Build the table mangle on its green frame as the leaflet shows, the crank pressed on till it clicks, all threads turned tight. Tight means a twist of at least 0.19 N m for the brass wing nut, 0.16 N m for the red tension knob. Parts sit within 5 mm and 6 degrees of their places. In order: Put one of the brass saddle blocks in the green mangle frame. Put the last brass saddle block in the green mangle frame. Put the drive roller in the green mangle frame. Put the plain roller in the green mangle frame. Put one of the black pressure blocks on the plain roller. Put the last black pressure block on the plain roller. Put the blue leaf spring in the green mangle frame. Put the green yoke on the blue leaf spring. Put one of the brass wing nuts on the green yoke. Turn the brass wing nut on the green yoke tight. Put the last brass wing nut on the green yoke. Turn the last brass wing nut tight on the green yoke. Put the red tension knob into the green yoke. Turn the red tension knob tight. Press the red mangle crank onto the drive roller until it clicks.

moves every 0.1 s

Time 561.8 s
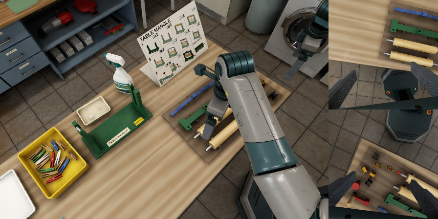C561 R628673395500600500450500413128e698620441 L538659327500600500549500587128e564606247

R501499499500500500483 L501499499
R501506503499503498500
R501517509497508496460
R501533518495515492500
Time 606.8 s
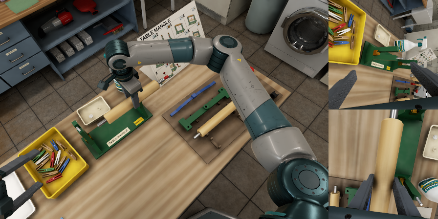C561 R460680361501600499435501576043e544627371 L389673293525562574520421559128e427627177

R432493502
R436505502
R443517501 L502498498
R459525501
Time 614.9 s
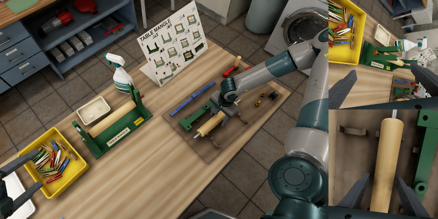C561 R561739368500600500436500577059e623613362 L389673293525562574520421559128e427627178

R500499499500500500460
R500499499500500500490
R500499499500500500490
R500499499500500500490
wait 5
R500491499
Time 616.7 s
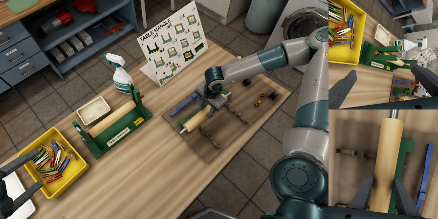C561 R540720367501600500436501577043e618617365 L389673293526562574520421559128e427628178

R434463494
R434463494
R434463494
R434463494
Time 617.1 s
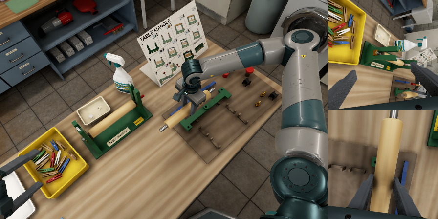C561 R519708366501600500436501577043e602624371 L389673293525562574520421559128e427627177

R434463494500499501500
R434463494e435512509
R434463494
R434463494
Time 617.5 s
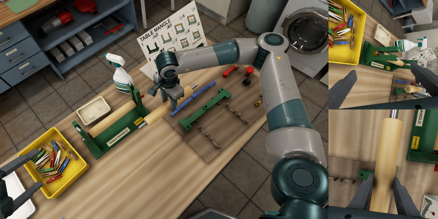C561 R497698365500600499435501576043e582629375 L389673293526562574520421559128e427627177

R434462494
R433463494
R433464494
R432467494501499501500
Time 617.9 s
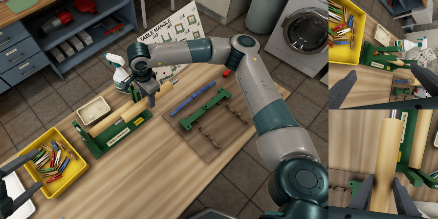C561 R475687364501600499435501576043e559630374 L389673293525562574520421559128e427627177

R431471494
R430478494
R429486494
R430500494
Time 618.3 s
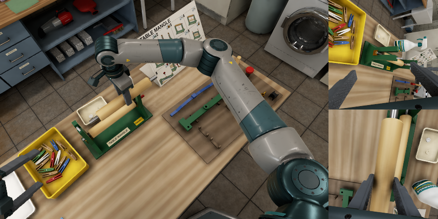C561 R452679363501600499435501576043e536628368 L389673293525562574520421559128e427627177

R435514494
R451523495501499501500
R469525497
R486518499
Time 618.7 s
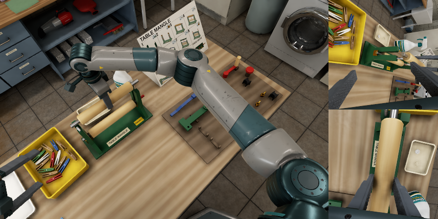C561 R434686362501600499434501575043e519630360 L388673293526562574520421559128e427627177

hold
hold
R501498498500500500500
hold
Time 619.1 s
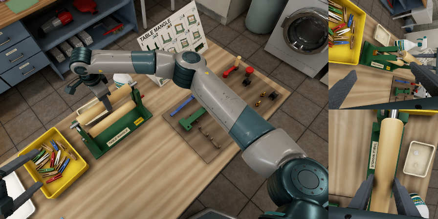C561 R432689363500600500434500575043e518631360 L389673293525562574520421559128e427627177

hold
R501497498
R502498498
R502500498
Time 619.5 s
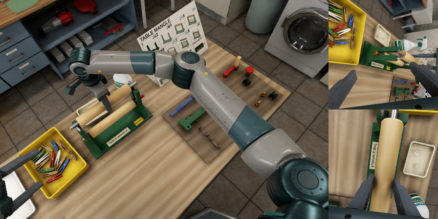C561 R432689362500600500434500575043e517631359 L388673293526562574520421559128e427627177

R502504498
R501507498
R501509498
R500510498
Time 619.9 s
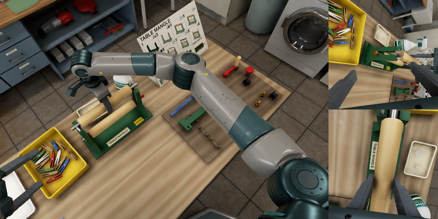C561 R432692362500600500434500575043e518632359 L389673293526562574520421559128e427627177

R501515498
R501524498
R502532498
R501536498
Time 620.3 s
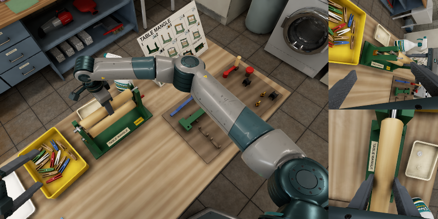C561 R432699362500600500434500575043e518636359 L389673293526562574520421559128e427627177

R501532498
R501524498
R501513498
R502505498
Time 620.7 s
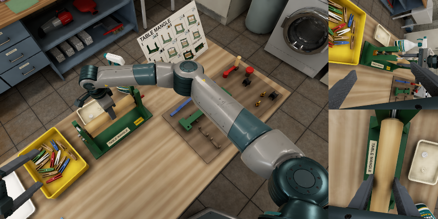C561 R432710362500600500434501575043e518641358 L389673293526562574520421559128e427627177

hold
hold
R501497499
hold
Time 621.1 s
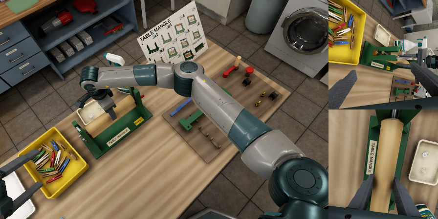C561 R432710362500600500434500575043e518641358 L389673293526562574520421559128e427627177

R501499499500500500521
hold
hold
hold
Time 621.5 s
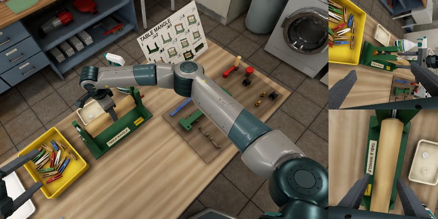C561 R432710362500600500434500575064e518641358 L389673293526562574520421558128e427627177

R501497499
R501485498
R503472499
R513460501
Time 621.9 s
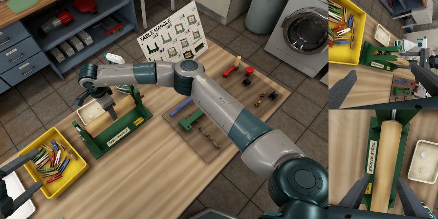C561 R432705362500600500434500575064e518640359 L389673293526562574520421559128e427627177

R526456504500500500496
R543459507
R556464510500501500500
R565470512
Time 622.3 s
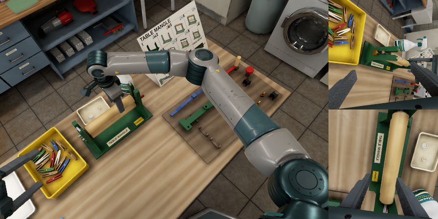C561 R446693365499600500434499576060e529634365 L389673293526562574520421558128e427627177

R570475512500501499496
R572482512500501499500
R573488512499501499500e565491517
R574494513499501499500e568490514
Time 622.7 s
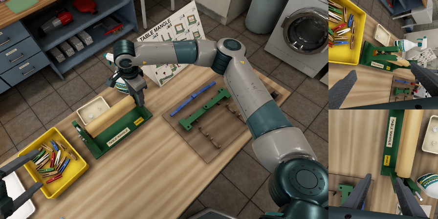C561 R468687369499600501435499576056e551631372 L389673293526562574520421558128e427627177

R575497514499501499496
R575503513
R574506513499501499500
R573509513
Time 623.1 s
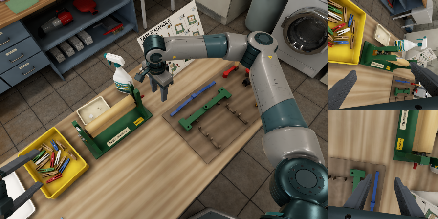C561 R492688374500600500436500577052e575628375 L389673293526562574520421558128e427627177

R573511513500502500496
R572513513
R572515513500501499497
R571517513500501499500
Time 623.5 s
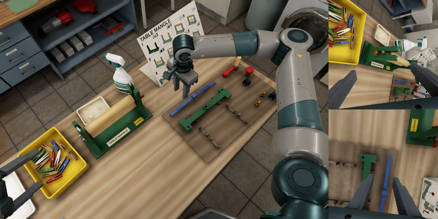C561 R515693378500600500437500578045e598623372 L389673293526562574520421558128e427627177

R571518513
R571519513500501500500e556481479
R571519513500501500500e555481476
R571519512e550482475
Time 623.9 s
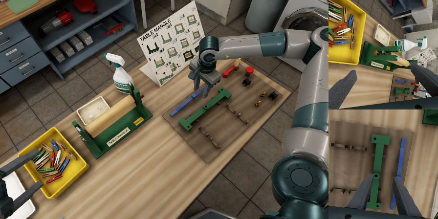C561 R538700383500600500438500578045e618617365 L389673293526562574520421558128e427627178

R571519512500501500500e546482474
R571519513e541483474
R571519513500501500500
R571519513
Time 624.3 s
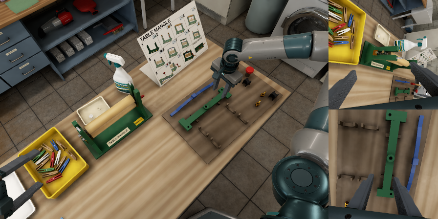C561 R561707387500600500438500579045e633610356 L389673293526562574520421558128e427627178

R571519513500501500500
R571519513500502500500e528490476
R571519513e526494477
R570519513e524497478
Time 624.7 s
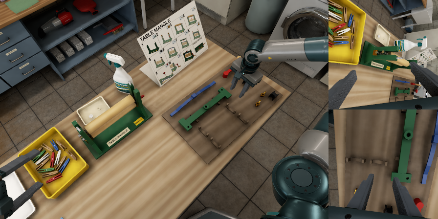C561 R584713391500600500440500580045e644606347 L389673293526562574520421558128e427627178

R571519512e521499480
R571519513501501500500e518500482
R571519513e517503483
R571519513e515509486
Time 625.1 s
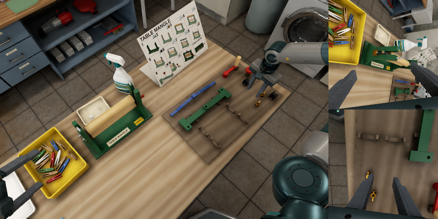C561 R607720396499600500440500580045e651606340 L389673293526562574520421559128e428628178

R571519513500501499500e514512487
R570519513e512514489
R568519513501501499500e511517490
R559516510
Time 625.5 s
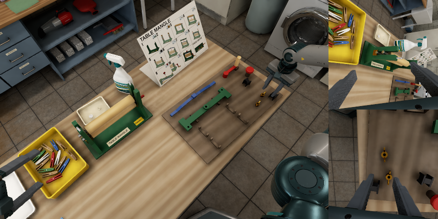C561 R629727400500600500441500581045e655610335 L389673293526562574520421559128e428628178

R546512508501501500500
R529507504
hold
hold
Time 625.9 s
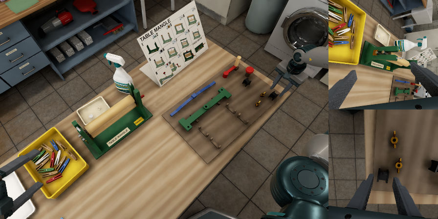C561 R639730402499600500442499581045e657614333 L389673293525562574520421559128e428628178

hold
hold
R501508499500500499500
R501517499
R500521499
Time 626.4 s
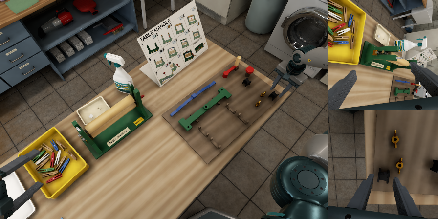C561 R639732402500600500442500581045e657615334 L389673293526562574520421559128e428628178

R500519500
R500511499
R501505498
hold
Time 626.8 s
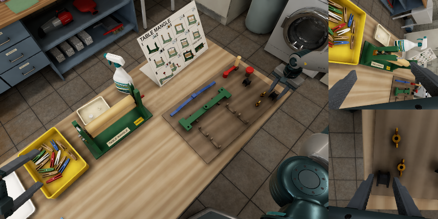C561 R639737402500600500442500581045e656617336 L389673293526562574520421559128e428628178

hold
hold
R500499499500500500460
R500499499500500500460
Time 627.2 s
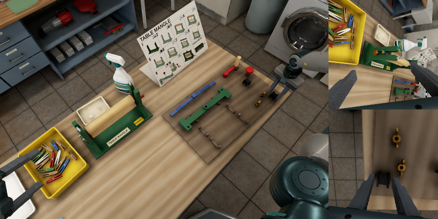C561 R639737402500600500442500581028e656617336 L389673293526562574520421559128e428628178

R501499499500500500472
hold
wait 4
R500491499
R498482498500501500500
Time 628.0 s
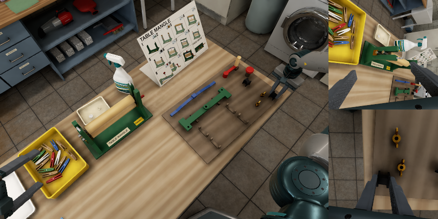C561 R639737402501600500442500581028e656617336 L389673293526562574520421559128e428628178

R484475494500503500500e501484497
R468472489500506500500e498480500
R450473484500509500500e493477505
R439475481500511500500e489478509
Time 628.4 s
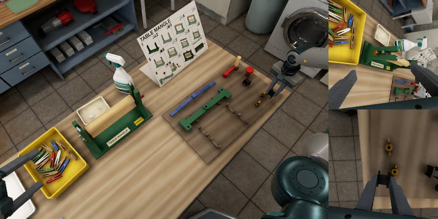C561 R631729400501600500446500584028e656611335 L389673293525562574520421559128e428628178

R433477480500512500500e486481512
R432478479500512501500e485484513
R432478479500512501500e484490515
R432478478500513501500e482493517
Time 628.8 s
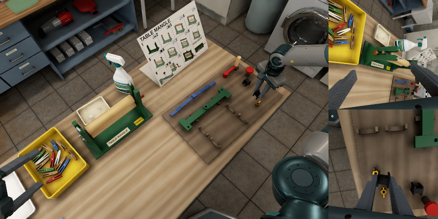C561 R609722394501600501458500591028e651604339 L389673293526562574520421559128e428628178

R431478478499513501500e482497518
R432478479499513501500e478499521
R431478479500512501500e477503522
R432478479500512500500e475507524
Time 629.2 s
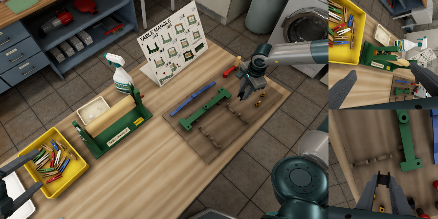C561 R586715388501600500472500596028e645603344 L389673293526562574520421559128e428628178

R431478478500512500500e472510526
R432478479500513500500e469515528
R432478479500513501500
R432478479500513501500
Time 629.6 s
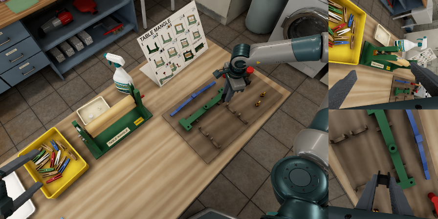C561 R564708381501600500486500599028e636607353 L389673293525562574520421559128e428627178

R432478479500512501500
R432478479500512500500
R432478479500512500500
R431478479500513500500
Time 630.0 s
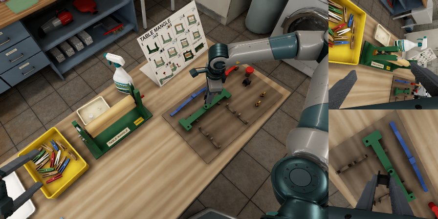C561 R541701375501600500499500600028e623613362 L389673293525562574520421559128e427627178

R431478478500513501500
R432478478500513501500
R432477478500512501500
R432477479500512500500
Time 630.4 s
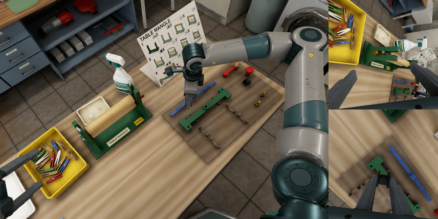C561 R519694369500600500514500599028e604622371 L389673293525562574520421559128e427627178

R432477479500512500500
R432478479500512500500e423518510
R432478479500512500500
R432477479501512500500
